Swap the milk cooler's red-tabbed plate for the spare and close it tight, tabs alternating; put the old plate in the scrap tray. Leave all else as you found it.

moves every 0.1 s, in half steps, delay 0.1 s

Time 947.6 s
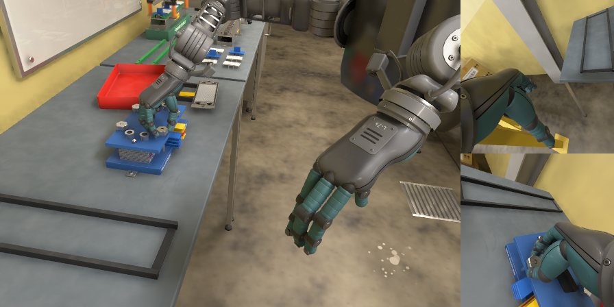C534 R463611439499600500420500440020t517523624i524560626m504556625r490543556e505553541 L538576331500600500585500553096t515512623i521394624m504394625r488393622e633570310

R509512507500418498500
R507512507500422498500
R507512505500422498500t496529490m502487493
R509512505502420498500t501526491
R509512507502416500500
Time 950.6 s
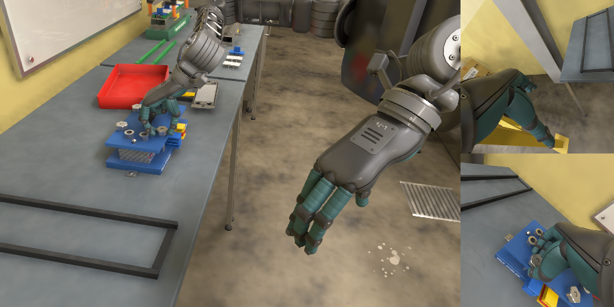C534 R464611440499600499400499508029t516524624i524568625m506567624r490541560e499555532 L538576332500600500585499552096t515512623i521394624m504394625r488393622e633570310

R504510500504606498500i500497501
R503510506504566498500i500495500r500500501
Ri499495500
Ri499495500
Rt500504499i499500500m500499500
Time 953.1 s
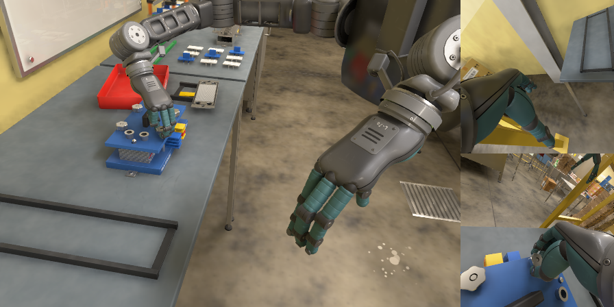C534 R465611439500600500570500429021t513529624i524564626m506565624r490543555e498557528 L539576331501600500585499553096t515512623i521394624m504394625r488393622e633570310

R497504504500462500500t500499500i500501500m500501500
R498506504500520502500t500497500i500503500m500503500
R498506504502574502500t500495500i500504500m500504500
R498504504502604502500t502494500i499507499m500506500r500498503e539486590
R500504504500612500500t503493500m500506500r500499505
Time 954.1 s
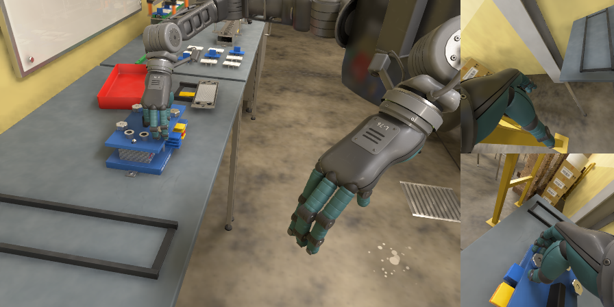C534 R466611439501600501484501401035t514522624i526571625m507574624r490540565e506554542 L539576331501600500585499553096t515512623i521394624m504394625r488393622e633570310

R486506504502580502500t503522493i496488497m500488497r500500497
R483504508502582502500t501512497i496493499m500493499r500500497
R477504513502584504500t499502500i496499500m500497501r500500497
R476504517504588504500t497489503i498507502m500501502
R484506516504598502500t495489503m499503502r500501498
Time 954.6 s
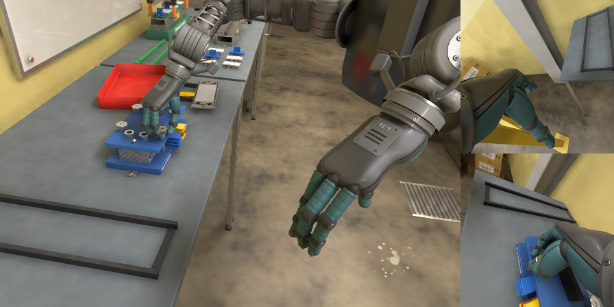C534 R467611437501600499423500436014t520536622i523563624m508568624r490540560e507554544 L539576331501600500585499553096t515512623i521394624m504394625r488393622e633570310

R482508520506610499500m497503501r500501501e460508438
R481510524506616499500t499492501i500504500m498504500r500499506e454506419
R488510520506616497500t499505500i500496500m497499500r500499507
R500508504504614498500t499502500m499501501
R504506498504600500500t500503500i500497501m499501501
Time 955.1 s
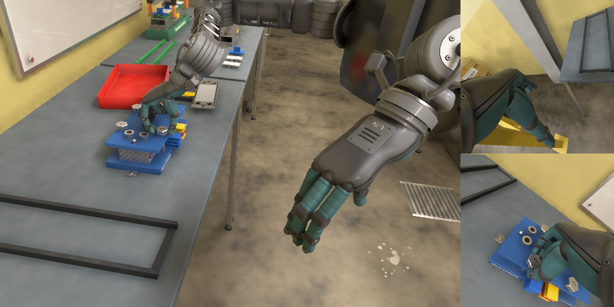C534 R464611440500600499404500528030t514523625i524567625m507570625r490540565e497556527 L538576332501600500585499552096t515512623i521394624m504394625r488393622e632571310

R502508504504560500500i500496500
Ri500496500
R503508508502504498500t500503499i499500500m499500500
Rt500516496i499498499m500496499r500501498
Rt501525493i499494498m500491497r500500497
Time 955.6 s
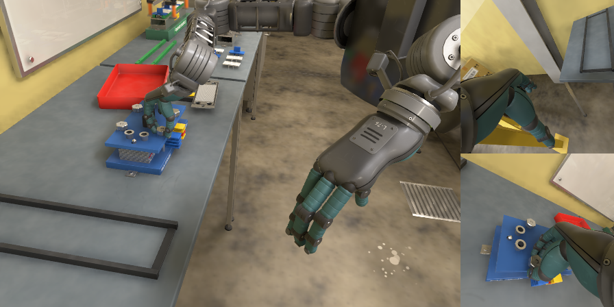C534 R464611439499600500420500560028t516523625i524562625m506570625r490540566e493559515 L539576331501600500585500552096t515512623i521394624m504394625r488393622e633570310

R502506504500486498500t502530490i499489496m500488496
R501506506500444498500t502527491r500500497
R501506506500406498500t501527491i498488496m499494498r500500497e528480583
R501506506500390498500
R500506504500388498500r500501497
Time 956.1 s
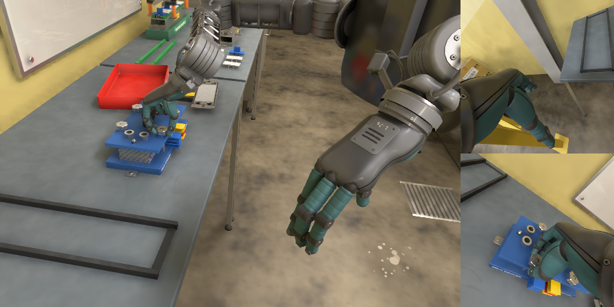C534 R465611439500600500402500519021t516527624i524563625m506563623r490540561e496557523 L539576331501600500585499552096t515512623i521394624m504394625r488393622e633570310

R501506506498390498500
R501506506498392498500
R501506506498402498500t500526491r500501497
R501506506498410500500
R500506504498416500500e512490517
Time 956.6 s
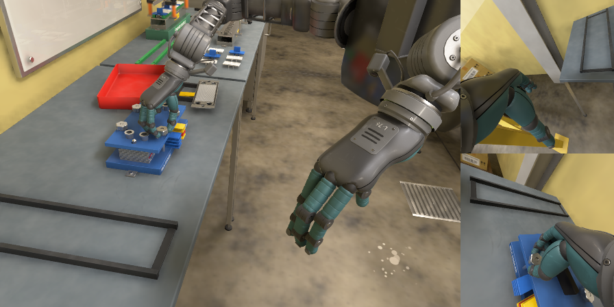C534 R465611439500600500426500433020t517528624i524565625m505563623r490542558e506554543 L539576331501600500585499552096t515512623i521394624m504394625r488393622e633570310

R500506500500418500500t497523492r500501499
R500506498500420500500t495522492i497481494m502497498
R502506500500420498500
R500504502500418498500i497483495m501494498
R498504502500416500500
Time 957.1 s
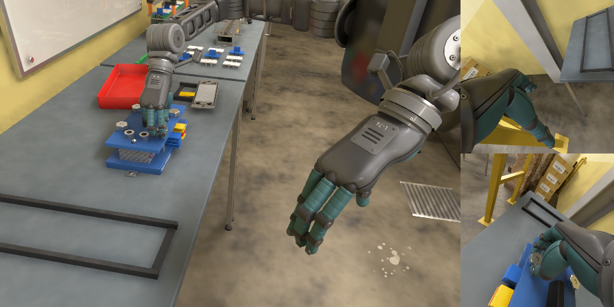C534 R465611439500600500489500401020t512530624i525565625m506566624r490543556e507553544 L539576331501600500585499553096t515512623i521394624m504394625r488393622e633570310

R498504500500406500500t503521493m500491497
R498504500500394500500e459512428
R498504500498388500500
R498504502498390500500t504518494i496486495m500492497
R498502502500422500500t502508498i498494498m500497499e474500433
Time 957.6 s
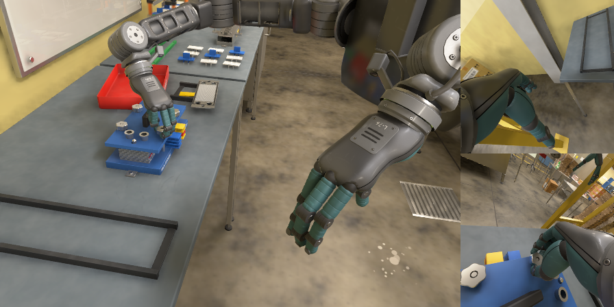C534 R465611439500600500572500430020t512530624i525564625m506566624r490543556e498557528 L539576331501600500585499553096t515512623i521394624m504394625r488393622e633570310

Rt500499500i500501500m500501500
R498504502500526502500t499498500i501503500m500503500
R500504502500574502500t499496500i501504500m500505500
R500504504500598500500t501493500i499506499m500506500r500499504
R500504502500604500500t504492501i498505500m500506501r500498506
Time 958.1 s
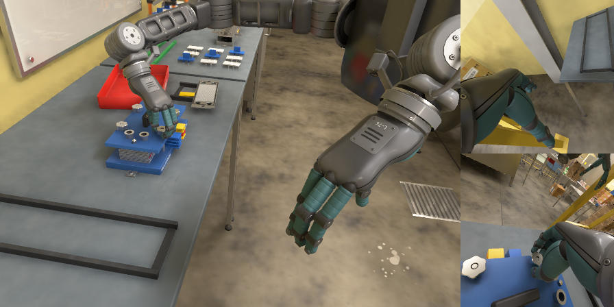C534 R464611439499600501564501423027t510527623i526569626m506570624r490543556e497557526 L539576331501600500585499552096t515512623i521394624m504394625r488393622e633570310

R502502502500600500500t506493501i498502500m500501501r500497507
R504502502498594500500t506494501m500498501r500499505e537484560
R502504500498588500500t503505499i499497499m500499500r500500504
R496504500500582500500t502517497i498492499m500495499r500501500
R490504501500578500500t502527493i497489497m500491497r500500497
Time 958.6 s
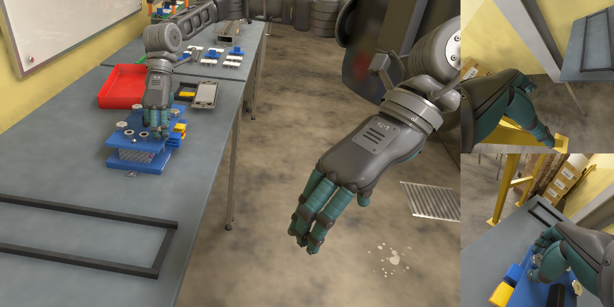C534 R466611439501600501485501401035t515522624i526571625m506573624r490541565e506554542 L539576331501600500585499552096t515512623i521394624m504394625r488393622e633570310

R486504504500578502500t502523494i496490498m500491498r500500497
R483502508502580504500t498489502i498504501m500502503r500499503
R477502511502582504500t497484503i498507502
R474502515504592504500t496479504i497510502m500503504e485524480
R486506514504602500500t499493501i498509501e471526455
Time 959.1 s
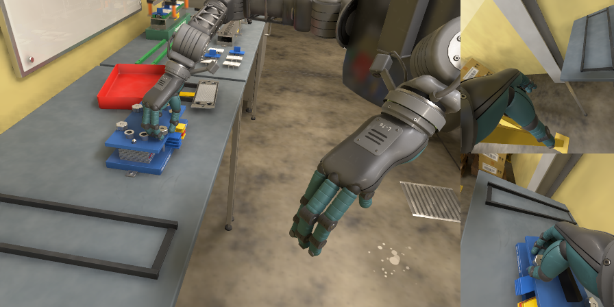C534 R467611438501600499425500434030t515524624i525569625m509569625r490540566e507553544 L539576331501600500585499553096t515512623i521394624m504394625r488393622e633570310

R484508516504612500500t500501500i498503500m496505502e463526440
R480510520506614499500t501511499i500494500m496500500e456520421
R493510509504610498500t501509500i501495500
R504508500504602498500t500504500i501494500m500499500
R506508499504568500500t501502500i500494500
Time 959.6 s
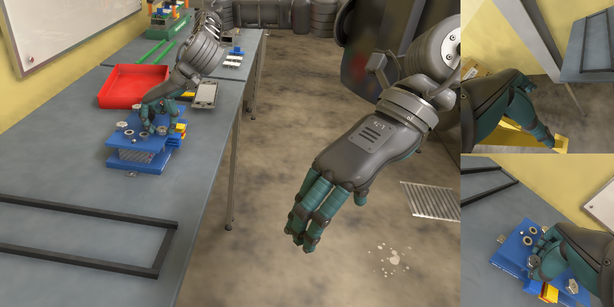C534 R464611440500600499403500524031t513523625i524568626m506569626r490540566e498559528 L538576332501600500585499552096t515512623i521394624m504394625r488393622e633570310

Rt502501499i500494500
R501508508502506498500i500493500
R503508506i500493499
R502508504500496496500i499493499
R502508502500462496500t500510498i498494498m500496499r500500499
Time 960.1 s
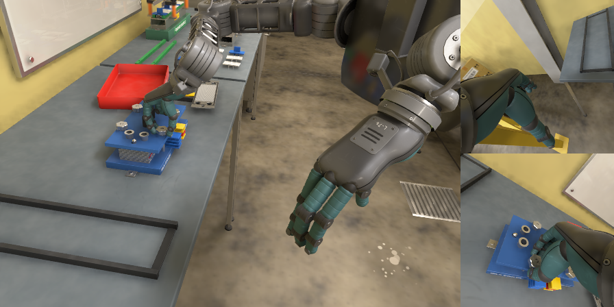C534 R464611439499600500410499543026t515523624i525563626m506566625r490540566e495562520 L539576331501600500585499552096t515512623i521394624m504394625r488393622e633570310

R504508502500422496500t501520495i498491497m500492497r500500497
R504508502500400496500t502528492i498487495m500489496e537476588
R506506503498394496500r500500497
R506506503498394498500i497485495r500500497
R504506502498396498500t501525492
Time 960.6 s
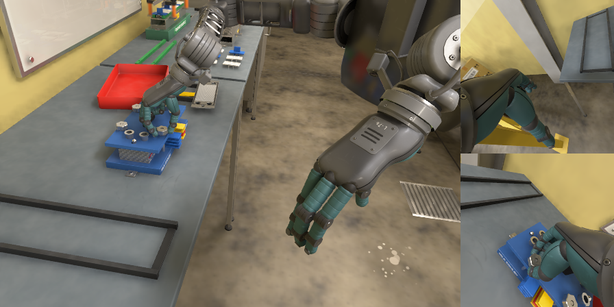C534 R464611439500600500404500472021t516526624i525563626m507562624r490540563e502558535 L539576331500600500585500552096t515512623i521394624m504394625r488393622e633570310

R504506502498404498500m499491496r500500497
R504506503498412498500
R504506503498416500500t499524492i498483494r500501497
R504506502498418500500
R506506499500420498500i497479492m501494497r500501498
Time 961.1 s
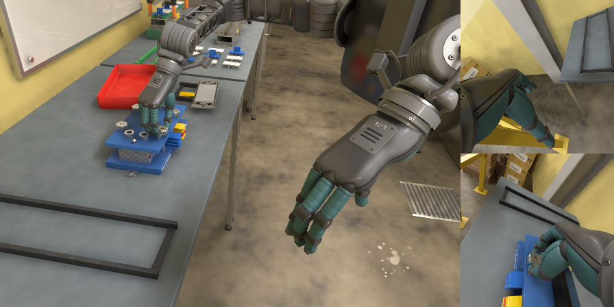C534 R464611440499600500455500411019t516529624i525566627m505561624r490540559e508555545 L538576331500600500585500552096t515512623i521394624m504394625r488393622e633570310

R506506501500418498500e481500476
R504504502500414500500t503521493i496480493m500491497r500501498
R504504503500410500500
R504504503500404500500
R502504504500398500500t505521493m500490496r500501499
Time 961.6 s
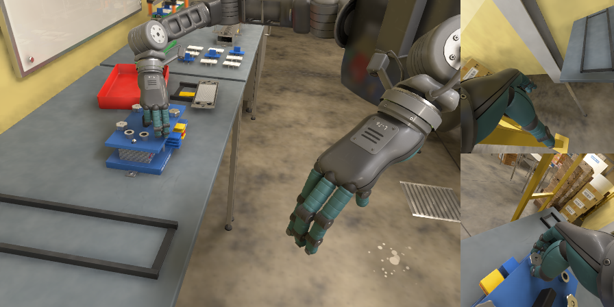C534 R464611439499600500530500405020t512529624i525565626m506563624r490542556e503557538 L539576331501600500585500553096t515512623i521394624m504394625r488393622e633570310

R503504506500394500500
R503504506500402500500t504515496i497486496m500493497r500501500e466508417
R501504506502438500500t501505499i499496499m500498499r500500501
R501504508502486500500t500499500i500502500m500501500r500499501
R501504508502544500500t500497500i500503500m500504500r500499500
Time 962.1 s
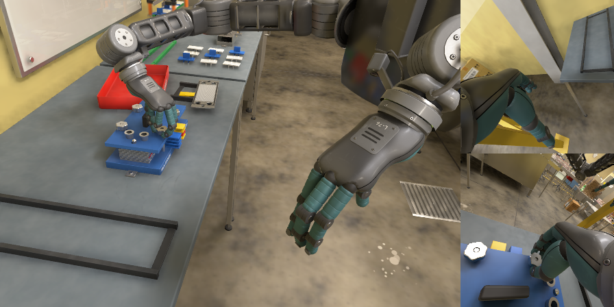C534 R465611439500600500586500449021t512528624i524565626m506563624r490543556e495560520 L539576331501600500585500552096t515512623i521394624m504394625r488393622e633570310

R501504508502586500500t500495500i500506500m500505501r500499500
R501502506502606500500t503494500i499508499m500507500r500499504
R500502502500608500500t504493500i499505499m501506500r500499505e542478584
R500502500498600500500t503498500i499501499m501505500r500499505
R500502500498592500500m501504501r500499506
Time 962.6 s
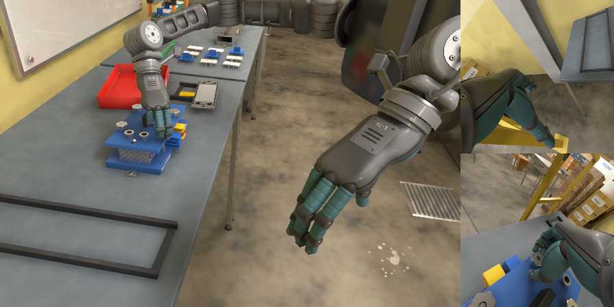C534 R465611440500600501523501403037t514520624i524573625m506572624r490541560e502558536 L539576331501600500585499552096t515512623i521394624m504394625r487393622e633570310

R500502500500586500500t501507500i499497500m500499501
R494502501500582502500t502516497i498493498m499493499r500500501
R488502503500582502500t502524494i497490498m499488498r500500497
R485502506502582502500i497491498m499488498
R481502510502584502500t500508498i497495499m500493499r500500497
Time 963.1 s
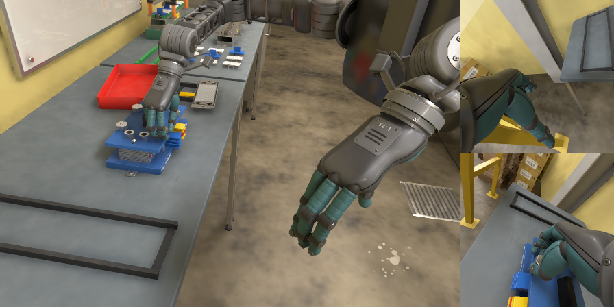C534 R468612438502600500451500413017t517535621i526566624m506569623r490540562e508555545 L540576331501600500585499553096t515512623i521394624m504394625r488393622e633570310

R478502515504588504500t498496502i497501501m500497501r500500497
R486504514504594502500t493488503i500507502m500500501
R484506518506604499500r500501499
R482508520506612499500t498493501r500501502
R484510522506616499500t500504501i500496501m496499500r500500507e455520413
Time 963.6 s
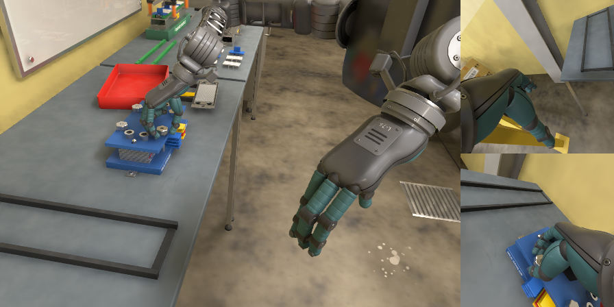C534 R465611438500600499403500477027t515527624i523568625m509570625r490541559e503558538 L539576331501600500585499553096t515512623i521394624m504394625r487393622e633570310

R499506506504612500500t500500501i500497500m499501500e456516403
R504506500504604500500i500496501
R502506502504566498500t502508498i500498499m499498499
R501506506504526498500t502517496i499493498m499495499r500500498
R503506508502506498500t503526492i498490497m499489497r500500497
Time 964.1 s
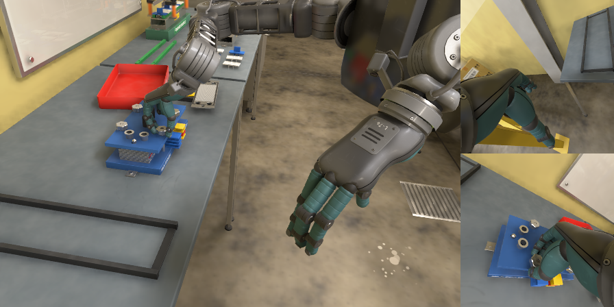C534 R464611439500600499416500554025t515525625i524563625m506568624r490540566e494562518 L539576331501600500585500553096t515512623i521394624m504394625r488393622e633570310

Rt502529490i498488496m500490496
Ri498487496m500492497r500500497
R501504506502492498500r500500497
R500504504502456498500
R502504504500416498500r500501497
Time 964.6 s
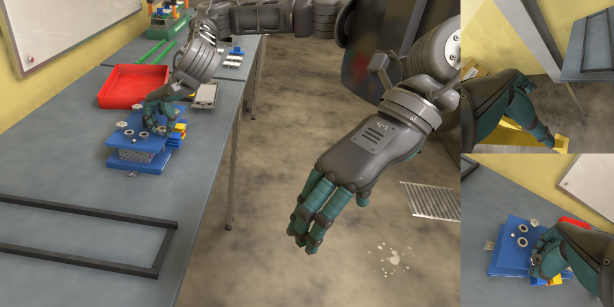C534 R465611439500600500414500550021t515528625i524563625m506564624r490540561e494562517 L539576331501600500585500552096t515512623i521394624m504394625r488393622e633570310

R502504504500394498500
R502506504500388498500e543474594
R502506504498388498500r500501497
R502504504498390498500
R502504504498400498500
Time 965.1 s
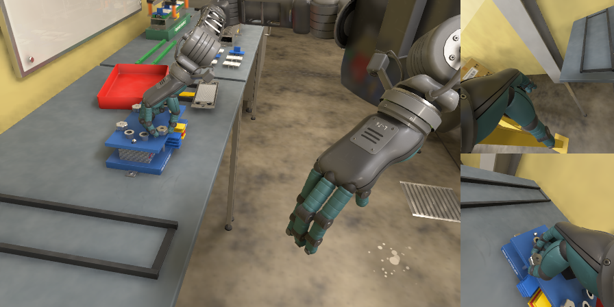C534 R465611439500600500409500459021t516528624i524564625m506564624r490542557e503557538 L539576331500600500585499552096t515512623i521394624m504394625r488393622e633570310

R502504502498412498500
R502504502498418500500t500525491i497484495m500492497r500501499
R504504498498418500500
R502504498500418498500t496523492i497482494
R502504500500418498500
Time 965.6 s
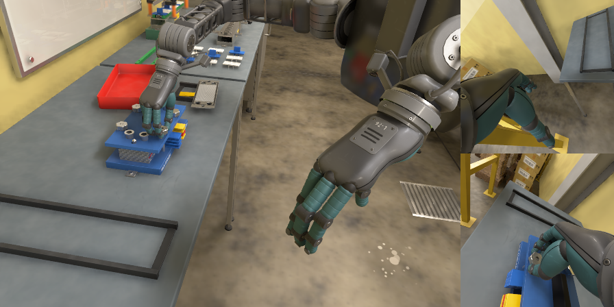C534 R465611439499600500463500407020t516530624i524565626m505565624r490543555e509556545 L539576331501600500585499553096t515512623i521394624m504394625r488393622e633570310

R500502500500414500500e476504467
R500502500500410500500t502524492i497485495m500490496
R500502500500402500500
R500502500500394500500
R500502500500390500500e457514412
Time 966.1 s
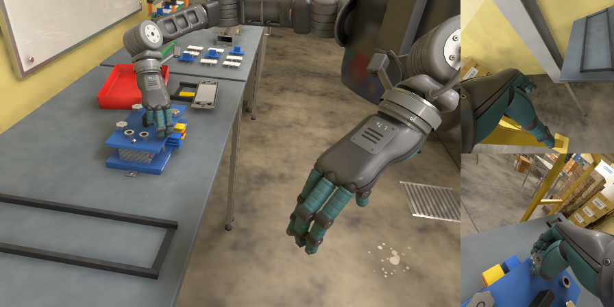C534 R465611439499600501543501410020t512529624i525564625m505565624r490543555e502558536 L539576331501600500585499553096t515512623i521394624m504394625r488393622e633570310

R500502500498396500500t503518494i497489496m500492497
R500500500500432500500t501506498i499496499m500497499
R500502500500480500500t500499500i500501500m500501500
R500502502502536500500t499497500i501503500m500504500
R500502502502580500500t499496500i500505500m500506500e526492567
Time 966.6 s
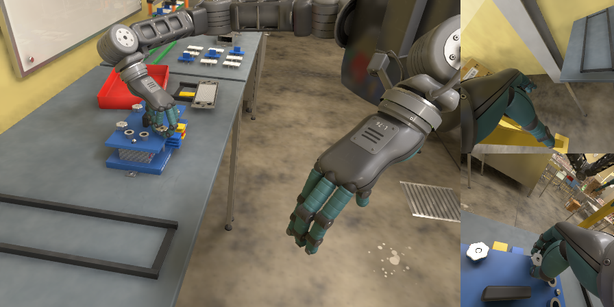C534 R465611439500600500584500446023t512527624i525565625m505566624r490543555e495561520 L539576331501600500585499552096t515512623i521394624m504394625r488393622e633570310

R500502502500602500500t502494500i499507500m500508501r500498504
R502502502500606500500t504494500m501505501r500499505
R502502500500600500500t505495500i499502500m501500501r500499505
R502502500498592500500r500499506
R500502500498586500500t501501500r500499505
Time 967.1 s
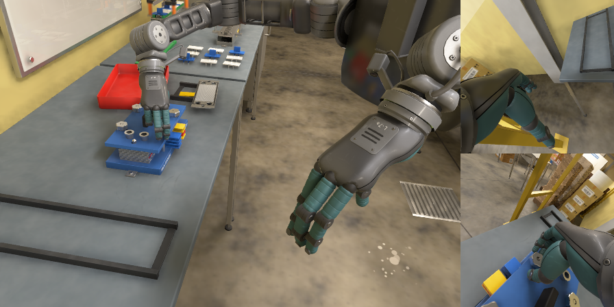C534 R465611439500600501511501401037t515520624i524572626m506573625r490542560e504558538 L539576331501600500585499552096t515512623i521394624m504394625r488393622e633570310

R496502502500582500500m500498501r500499504
R492502503500580500500t499502500i498500500r500500502e512488517
R486502504502582502500t500506499i497498499m500497500e505490509
R483502508502582502500t499501500i498503500m500499501r500500501e498502496
R496504502502582500500i499502500
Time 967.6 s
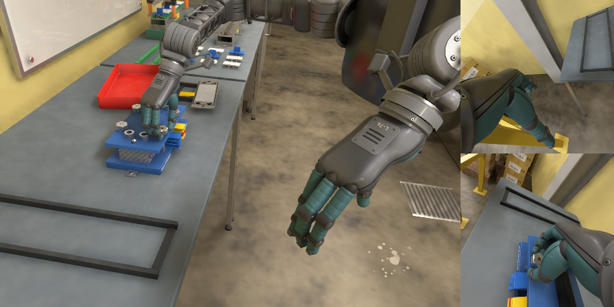C534 R466611439500600500442500419030t515524624i524569625m508569625r490541565e508555545 L539576331501600500585499553096t515512623i521394624m504394625r488393622e633570310

R493506507504592500500
R487506510506602499500m498502500
R486508516506610499500m497502500
R491510511504610498500m497502500
R500504502504608500500m497502501e457520406
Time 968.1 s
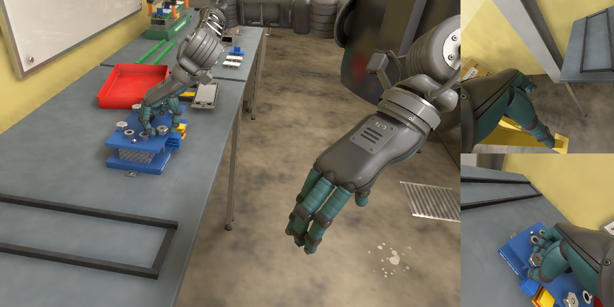C534 R465611440500600499400500492033t515523624i523571625m507571625r490540566e502559536 L538576332500600500585499552096t515512623i521394624m504394625r488393622e633570310

R504504498504606500500t500504500i501496500m499496500
R502504500504604498500e469510407
R501504508504596498500t500504500m500495500e474482418
R501504506504562500500t500503500i500497500m501496500e482466448
R500504502504526500500t500499500i500497500m501496500
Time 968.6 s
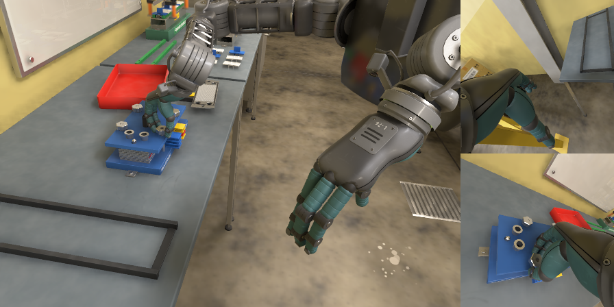C534 R465611439500600499431501573026t514525624i524566625m506566625r490540566e493561513 L539576331501600500585499552096t515512623i521394624m504394625r488393622e633570310

Ri500497501m500496501
R502502502i499497501m500501501
R502502500500494498500i499496500m500502500
R504504500500460498500i500499500m500499500e505476528
R504504500500422498500t502510498i499495498m500494498r500500499 Le502498500
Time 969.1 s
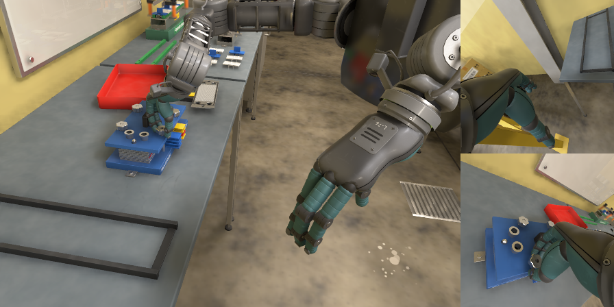C534 R465611439500600500432500574026t514523624i524563626m506565625r490540566e492558510 L539576331501600500585499552096t515512623i521394624m504394625r488393622e633570310

R504504500498398498500t502519495i499491497m499490496r500500497e524476582
R504504500498394498500t501521495i498489497m499490496
R504504500498392498500t500521494i499488496r500500497
R506504499500392498500r500500497
R506504499500394498500t499519495i499489497
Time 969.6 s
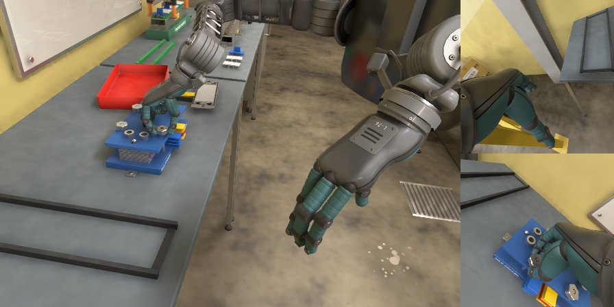C534 R464611439500600500400500492021t516526624i524564625m505562625r490540563e498552530 L539576331500600500585500552096t515512623i521394624m504394625r488393622e634569310

R506504499498398498500t499518495r500500497
R506502501498406498500
R506502501498414498500i497488496r500501497
R504502502498420498500
R504504500498422498500t498516495i497486495r500501498
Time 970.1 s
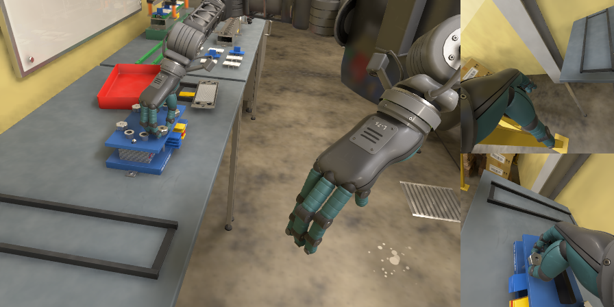C534 R464611439500600501441500420020t516528624i524565626m505561625r490541558e507552544 L539576331500600500585500552096t515512623i521394624m504394625r488393622e634569310

R504504500500422498500
R504502502500420498500t497516495m501491496r500501498
R502502502500418500500
R502502504500414500500e471504459
R500500504500408500500
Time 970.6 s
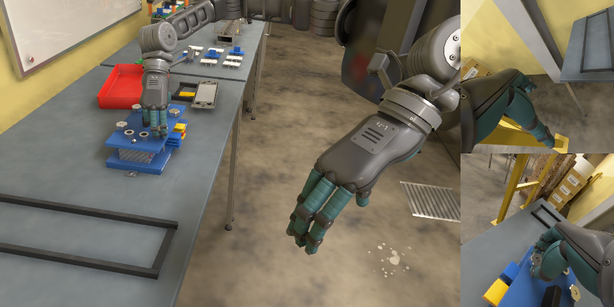C534 R465611439499600500508500400021t512527624i524564625m506563625r490542556e505553541 L539576331501600500585500553096t515512623i521394624m504394625r488393622e634569310

R500500504500400498500
R500500504500394498500
R500500502500394500500t502514496i499490497m500490496r500501500e461502412
R498500502500426500500t501506499i499496499m500496499
Rt500499500i500501500m500501500r500499500
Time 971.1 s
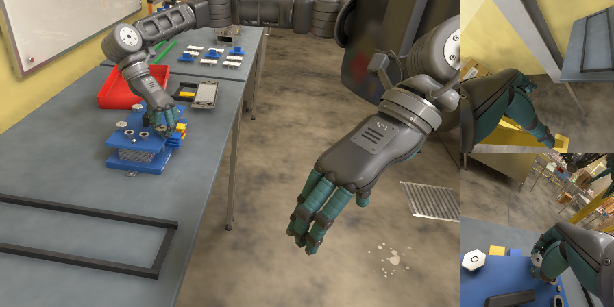C534 R465611439499600499583500444021t512527624i524563625m506563625r490543556e495555523 L539576331501600500585500553096t515512623i521394624m504394625r488393622e633570310

R500500504502526500500t500497500i499503500m500503500r500499500
R500502504502572500500t500496500i500504500m500505500
R500500504502596500500t501495500i500506500m500507500r500499504
R500500500500602500500t502498501i500505500m500507500r500498506
R500500498500600500500i500503500r500498508e538488568
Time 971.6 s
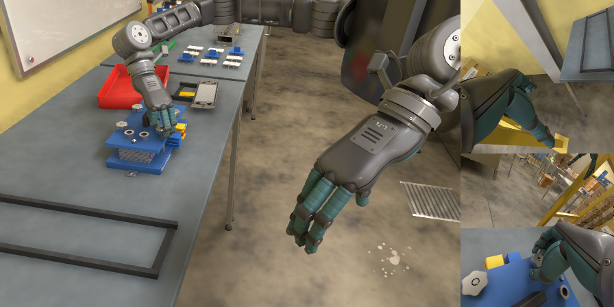C534 R465611440500600501550501414033t512522624i524570625m506570625r490541558e498555530 L539576331501600500585499552096t515512623i521394624m504394625r488393622e633570310

R500502500500594500500
R500502500498586500500t501501500m501502500r500500504
R502502500498578500500t501500500m501500500
R502502500500576498500r500500502
R502502500500576498500t502500500m500498500
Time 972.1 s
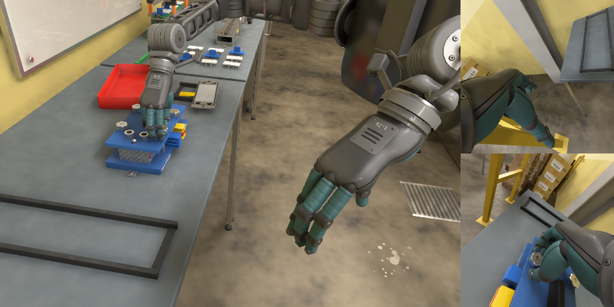C534 R465611439500600500473500404035t514523624i524571625m507574625r490540565e507552544 L539576331501600500585499552096t515512623i521394624m504394625r488393622e633570310

R502502500502574500500
R500502500502576500500m499498500
R495504505502584500500m498498500
R491504507504592500500m498500501
R487508512506600499500t499500500m497501501e461502442
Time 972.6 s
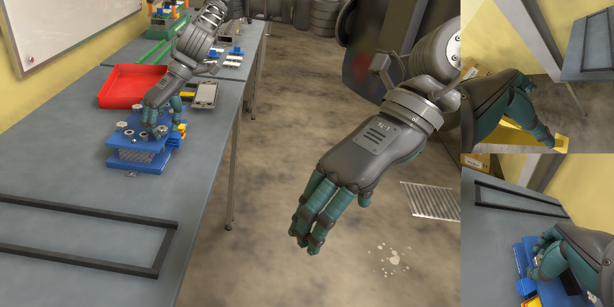C534 R466610438500600499417499444033t516523625i524571625m508570625r490540566e506553543 L539576331501600500585499553096t515512623i521394624m504394625r488393622e633570310

R493510509504604498500e455502427
R498504502504604500500e453504413
R502504500504604498500t500505500i500495500m500495500
R502504500504602498500
R502504502504598498500t500505500i500495500e471510413
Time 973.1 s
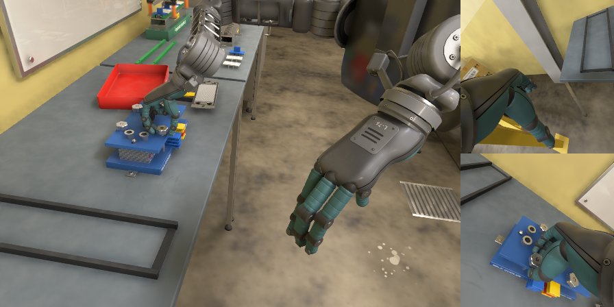C534 R465611439500600499406500533029t515525625i524569625m506568625r490540566e496554525 L539576331501600500585500553096t515512623i521394624m504394625r488393622e633570310

R502502504504566500500t500500499i500495500m500495500
R502502502i500501500
R502502502502506498500t501502500i499500500m501500500
Rt502511498i499497499m500498498r500500499
R502502500500496498500t502519496i499493498m500495498r500500497
